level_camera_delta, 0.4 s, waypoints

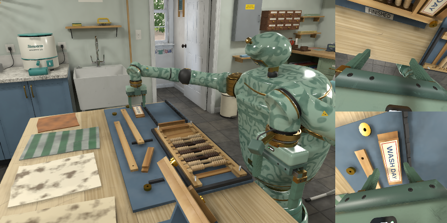R -182 485 1333, 0 100 1, 94 0 33, 67. L 245 380 477, 0 100 1, -33 0 95, 110. Base. Camera 1420, 0 37 93, 100 1 0

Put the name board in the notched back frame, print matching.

R503511501500507500496 L500500500 B500500500
